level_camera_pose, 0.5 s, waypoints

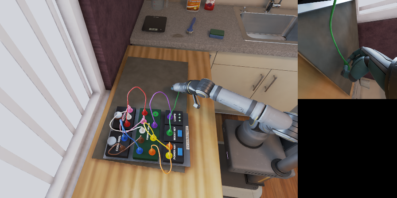R 154 691 593, 19 81 56, -95 0 32, 1, tips 15 29 90, 16 49 92, 6 37 56. Base. Camera 1623, 0 79 61, 100 1 0
R539673398519581556405500532001t500500500i500500500m500500500 B500500500

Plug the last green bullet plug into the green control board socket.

R538672398519581556405500532000t501504498i500495498m500500498
